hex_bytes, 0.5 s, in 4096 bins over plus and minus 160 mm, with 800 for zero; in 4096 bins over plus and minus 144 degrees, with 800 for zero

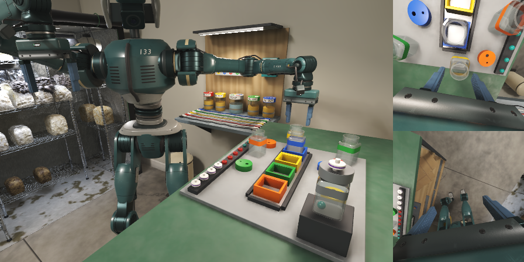R -389 74 595, 0 100 0, -100 0 5, 110. L 386 259 809, 0 100 -1, -75 1 66, 63. Base. Camera 390, -1 34 94, 100 3 0

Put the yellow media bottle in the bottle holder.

8008008008008008000007FD8268F38008008006D4800800800
